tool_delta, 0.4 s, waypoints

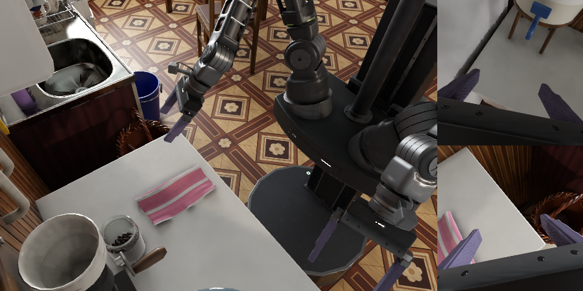R -153 696 656, -58 80 -14, -21 1 98, 110. L 239 619 191, -40 78 -49, -77 0 63, 110. Camera 1659, 0 77 63, 100 0 0

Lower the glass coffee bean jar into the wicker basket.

R564368489521500467500 L500500500500500500500
